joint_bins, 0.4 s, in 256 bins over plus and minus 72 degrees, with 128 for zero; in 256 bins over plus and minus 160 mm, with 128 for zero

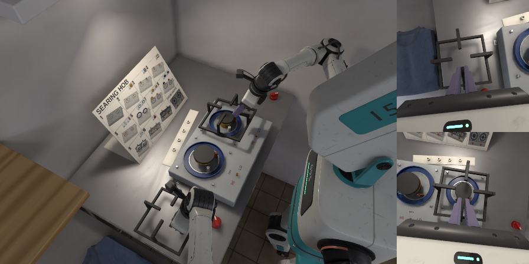R joints 88 77 -77 133 -101 90 64, 409 -315 163, 34 -5 -94, -15 -99 0, 10. L joints 107 41 -111 116 -102 68 -111, 487 149 110, 34 -5 -94, -15 -99 0, 10. Torso joints 384. Base. Camera 310 416 1032, 20 -55 -81, -94 -33 -1

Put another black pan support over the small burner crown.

122 133 124 138 111 119 134 0 128 128 128 128 128 128 128 1 128 128 128 128
